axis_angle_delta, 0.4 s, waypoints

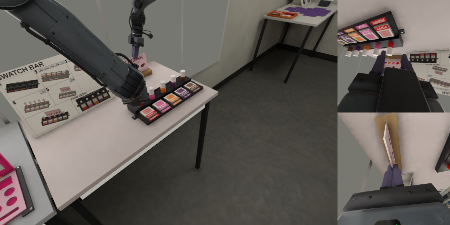R 555 84 143, 1 31 -95, -100 7 1, 4. L 188 329 142, 55 -31 -77, 50 87 0, 44. Base. Camera -345 612 598, 56 -49 -67, -68 -73 -4

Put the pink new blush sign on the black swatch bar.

right position: 0.0 0.0 1.2; rotation: -0.28 0.96 0.01 0.7; gripper: 0.0
left position: 0.0 0.0 0.0
base: 0.0 0.0 0.0
